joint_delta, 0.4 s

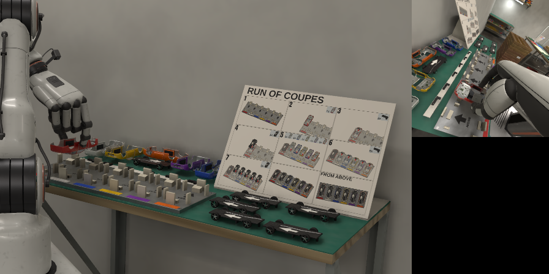R joints -73 23 86 -71 118 106, 347 455 95, 18 7 -98, 41 -91 1, 31, tips 21 31 176, 22 102 178, 9 64 89, -15 61 79, -31 60 72. Torso joints 346. Base. Camera -260 -1224 497, 51 83 -21, 86 -51 5

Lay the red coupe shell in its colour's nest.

R453557456513474528485t501518496i502483497m500500500r500501500l501500500 B500500500
